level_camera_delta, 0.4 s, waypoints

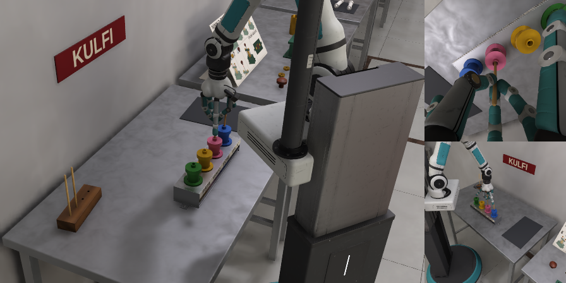R 50 911 1537, 1 100 1, -94 1 34, 2, tips 0 -9 146, 101 -33 139, 5 7 147, -6 7 146, -94 -31 142. Base. Camera 1123, 2 55 84, 100 -4 0

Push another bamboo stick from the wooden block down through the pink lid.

R500556500501500500502t500499500i502500499m500501500r500501500l500500500 B500500500
